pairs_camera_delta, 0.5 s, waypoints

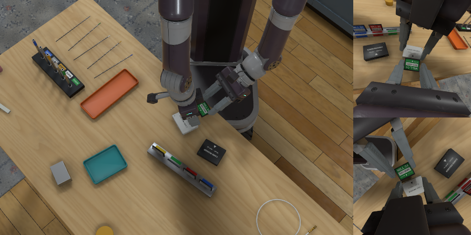R 47 -12 1228, 22 38 90, 22 88 -42, 53. L 95 -39 1241, -70 59 40, -48 -81 35, 42. Camera 1170, 0 -41 -91

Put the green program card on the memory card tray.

R: position x=+10 y=-8 z=+1 rotation rx=-0.3 ry=-11.9 rz=-13.0 grip=+3 | L: position x=-1 y=+0 z=+0 rotation rx=+0.2 ry=+0.4 rz=+0.0 grip=-12
